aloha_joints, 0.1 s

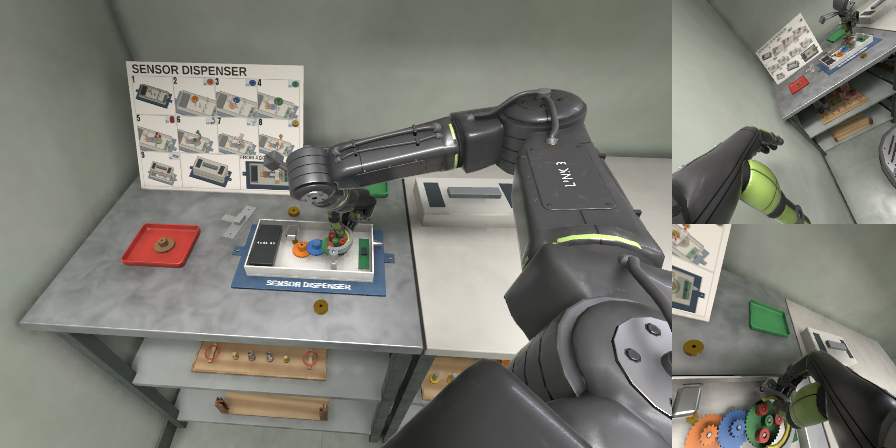R joints 92 55 -106 112 59 -102 131, 452 -334 866, -1 0 -100, 28 -96 0, 5, tips 15 36 124, 23 56 126, 6 57 125, -10 43 56, -22 42 51. L joints -18 69 70 122 107 -107 -7, 268 415 1075, 0 0 -100, -85 53 0, 96, tips 15 12 123, 21 -106 124, 4 -106 125, -13 -107 122, -28 -104 102. Torso joints 369. Base. Head -36 45. Camera 87 -47 1340, 57 -41 -71, -59 -81 0
[-0.311, 1.208, 1.223, 2.123, 1.859, -1.863, -0.126, 1.00, 0.015, 0.012, 0.123, 0.021, -0.106, 0.124, 0.004, -0.106, 0.125, -0.013, -0.107, 0.122, -0.028, -0.104, 0.102, 1.612, 0.958, -1.842, 1.952, 1.027, -1.774, 2.290, 0.06, 0.015, 0.036, 0.124, 0.023, 0.056, 0.126, 0.006, 0.057, 0.125, -0.010, 0.043, 0.056, -0.022, 0.042, 0.051, 0.369, 0.000, 0.000, 0.000, -0.628, 0.788]

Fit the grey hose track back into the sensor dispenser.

[-0.311, 1.208, 1.223, 2.123, 1.860, -1.864, -0.126, 1.00, 0.015, 0.012, 0.123, 0.021, -0.106, 0.124, 0.004, -0.106, 0.125, -0.013, -0.107, 0.122, -0.028, -0.104, 0.102, 1.589, 0.953, -1.849, 1.943, 1.010, -1.758, 2.298, 0.00, 0.015, 0.050, 0.120, 0.022, 0.048, 0.122, 0.005, 0.050, 0.122, -0.011, 0.044, 0.055, -0.022, 0.042, 0.051, 0.369, 0.000, 0.000, 0.000, -0.625, 0.788]
